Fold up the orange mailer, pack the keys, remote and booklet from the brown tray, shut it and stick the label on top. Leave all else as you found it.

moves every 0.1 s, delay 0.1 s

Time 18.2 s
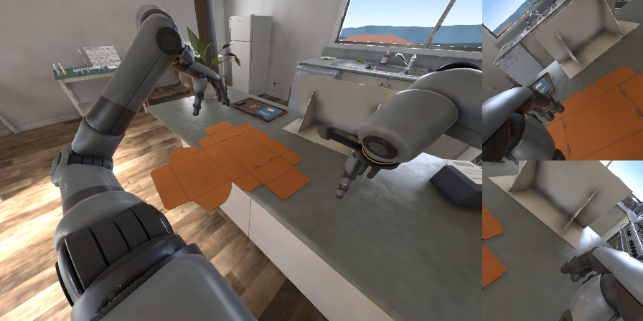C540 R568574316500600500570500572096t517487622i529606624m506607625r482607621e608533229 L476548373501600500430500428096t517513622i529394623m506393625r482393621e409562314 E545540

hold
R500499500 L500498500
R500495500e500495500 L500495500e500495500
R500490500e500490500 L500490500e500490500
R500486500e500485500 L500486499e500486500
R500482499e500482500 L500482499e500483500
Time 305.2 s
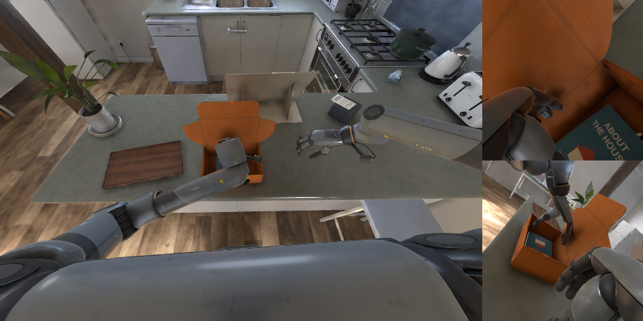C557 R563626338475597507407474527035t517521623i526573625m506573625r485573621e625546257 L488634339488599501506502400096t517513621i530389621m506388622r482389618e419605268 E496557

L469468473507510492500i500501500e452491465
L465469469508511491500
L473476475506509493500i500500499
L488489488
L499498499500501500500
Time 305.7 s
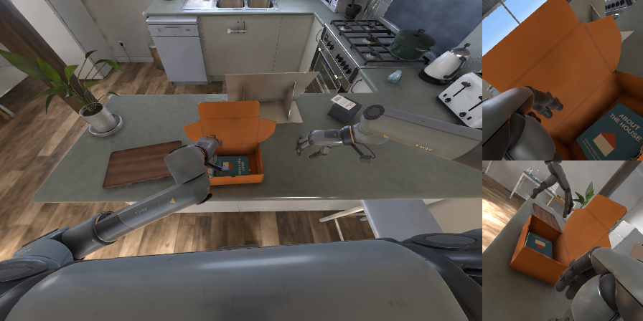C557 R563625338475597507407474527035t517521623i526573625m506573625r485573621e626546258 L475619327502599514490514402096t517518619i530390621m506388622r482388618e398599251 E496557

hold
L501501501500500500500
hold
hold
hold
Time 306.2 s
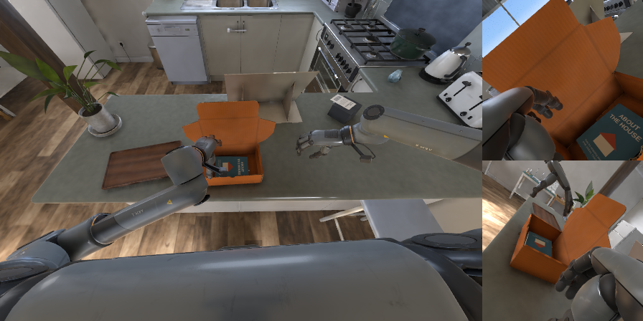C557 R563626338475597507407474527035t517521623i526573625m506573625r485573621e626546257 L474619326502599514490514402096t517518619i530389620m506388622r482388618e396599249 E496557

hold
Lt500500501i500501501
Lt500498502i500502502m500502501r500501500
Lt500496503i500504503m500503502r500502501
Lt500495502m500504502r500504502
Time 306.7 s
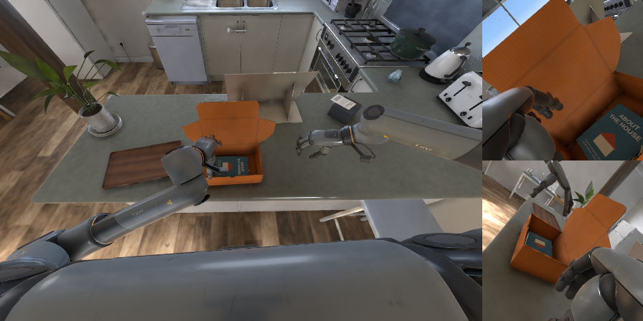C557 R563626338475597507407474527035t517521623i526573625m506573625r485573621e625546257 L474619326502599514490514402096t517517620i530390622m506389623r482389619e396599249 E496557

L500500500i500503501r500504502
Li500502501m500502501
hold
hold
hold
Ri500501500
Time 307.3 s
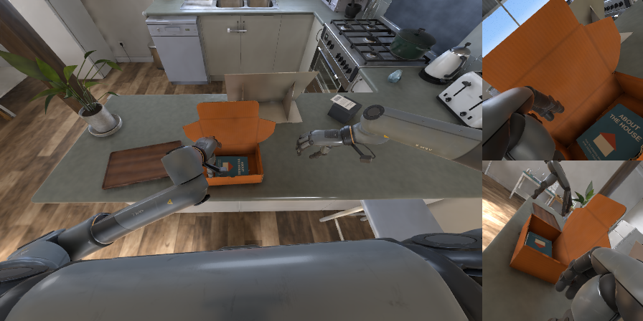C557 R563626338475597507407474527035t517521623i526573625m506573625r485573621e626546257 L474619326502599514490514402096t517513622i529394624m506392625r482393621e396599249 E496557

Rt515505501i501512500m500505501r500501500
Rt541526493i503530497m500522503r499512501
Rt552546478i505552485m500555495r497530500
Rt537562461i506556474m500569480r494558485
Rt502562456i504539476m500554476r494556477
Rt485542470r496538478
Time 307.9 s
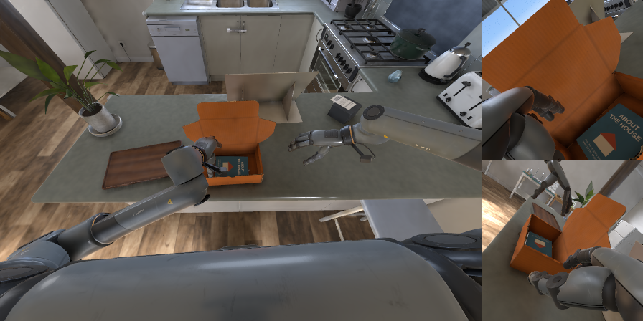C557 R563626338475597507407474527046t572562605i531623613m506624622r482605621e626546257 L474619326502599514490514402096t517513622i529394624m506393625r482393621e396599249 E496557

Rt490516489i500502497m500504496r499510492
Rt494501501i499495505m500491508r500498501
Rt496492510i499490509m500445522r503475515
Rt489486515i498479516m500403497r507426512
Rt480481515i497476516m500405456r508403474
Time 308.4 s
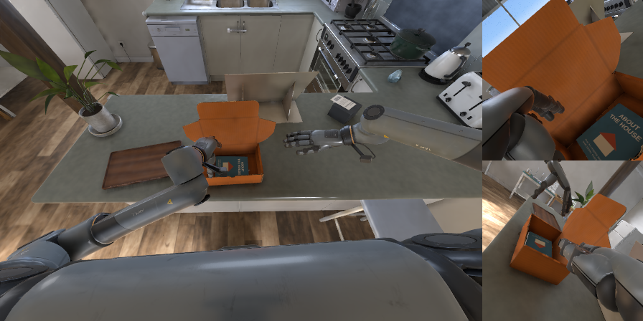C557 R563626338475597507407474527020t560598579i532635604m506634618r479634607e626546257 L474619326502599514490514402096t517513622i529394624m506393625r482393621e396599249 E496557

Rt480485509i498482511m500445441r505426443
Rt485492503i499489505
Rt495495502m500499487
Rt497497501i500498501m500500494r500501493
Rm500501496
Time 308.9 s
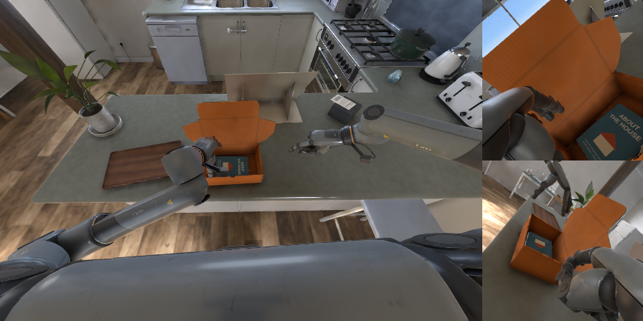C557 R563626338475597507407474527000t537580594i530610620m506540568r487537562e626546257 L474619326502599514490514402096t517513622i529394624m506393625r482393621e396599249 E496557

hold
R500500501 Lt500491502i500502501m500503500r500504500
R500499510 Lt500485502i499508501m500509500r501510500
R501498518 Lt500483501i499511501m500512500r501513500
R501499515500499500500 Lt500487500i499512500m500512500r501513500
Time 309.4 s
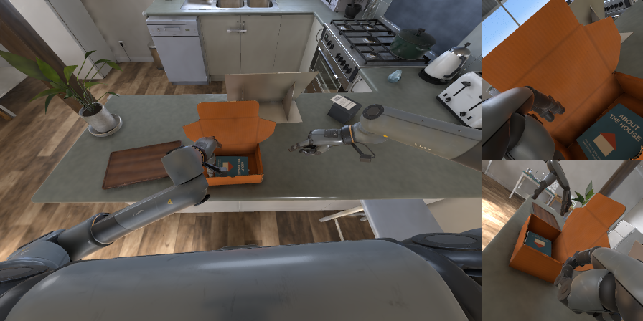C557 R563626340475597507407474527000t535578594i530610621m506541564r487538560e625547258 L474619327502599514490514402092t517505623i529397625m506396625r482397621e396599249 E496557

Lt499489500i499511500m500512500r501513500
Lt499487500i499512500m500512500r501513500
Lt500485500i499512500m500512500r501513500
Lt500488500i499511500m500512500r501512500
L502501499499499500500t500491500i499512500m500512500r501512500
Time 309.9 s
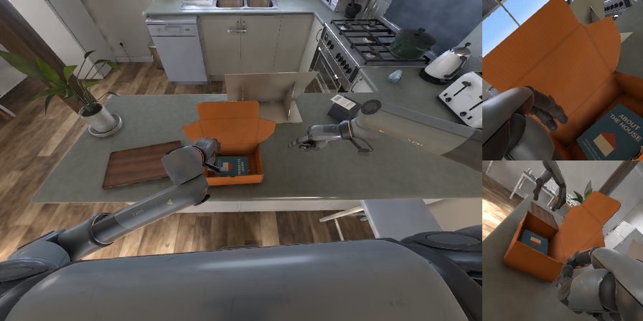C557 R563625343475597507407474526000t535578594i530610621m506541564r487538560e625550260 L474619326502599514490514402052t517484624i527417625m506415625r484418621e396599249 E496557

L511509494496495500500t500499500i499512500m500512500r501510500
L520516489492490500500t500498500i499505500m500505500r500504500
L523521487491489501500t500498500i500504500m500505500r500503500
L521524489492490501500t501491498i500505499m500502499
L513527493495494500500t500499500i500502500m500502500
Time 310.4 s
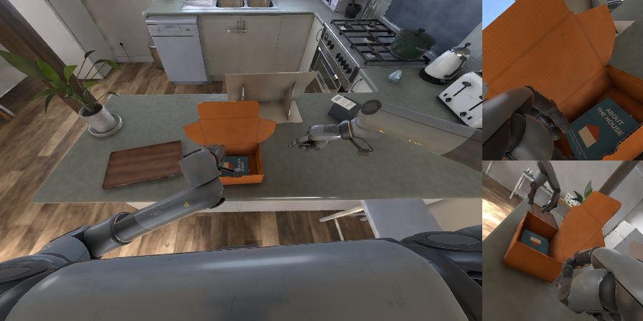C557 R563625343475597507407474527000t535578594i530610621m506541564r487538560e625550260 L481625322500600504501504400031t517477624i526430625m506429625r485430621e406605253 E496557

L505527497t501493498i500505499m500502499e502503496
L500524499t501484496i499509498m500505499
L499520500500500500500t500502500i500499500m500501500
L500519500t499507502
L500518499
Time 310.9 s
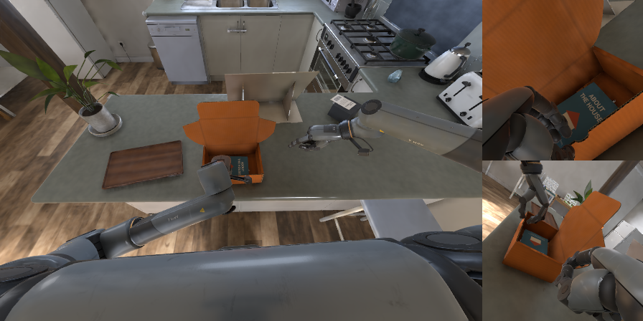C557 R563625343475597507407474527000t535578594i530610621m506541564r487538560e625550260 L485639320500600500507500400011t518464621i525439623m506434624r486432621e410608251 E496557

L500511499
hold
hold
hold
hold
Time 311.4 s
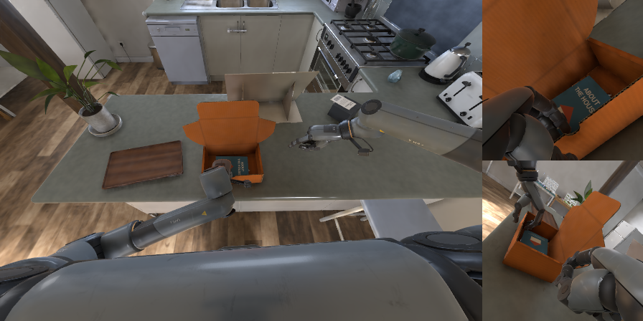C557 R563625343475597507407474527000t535578594i530610621m506541564r487538560e625550260 L485644320500600500507500400026t517475624i525432624m506432624r486432621e409608249 E496557

Lt500494500i500504500m500504500r500504500
hold
Lt500494500i500504500m500504500r500504500
Lt500495500i500504500m500504500r500504500
Lt500495500i500504500m500504500r500504500
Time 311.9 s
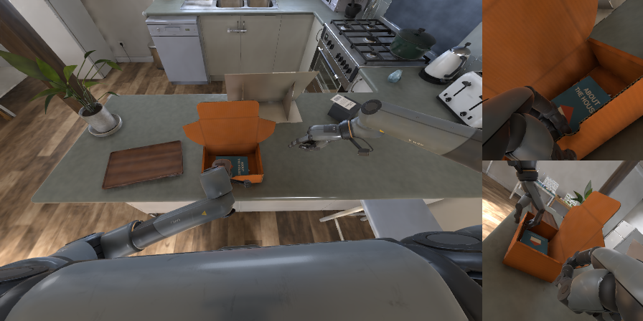C557 R563625343475597507407474527000t535578594i530610621m506541564r487538560e625550260 L485644320500600500507500400016t517469624i525436624m506436624r486436621e409608249 E496557

Lt500495500i500504500m500504500r500504500
Lt500495500i500505500m500505500r500504500
Lt500495500i500505500m500505500r500504500
Lt500495500i500505500m500505500r500504500
Lt500495500i500505500m500505500r500504500
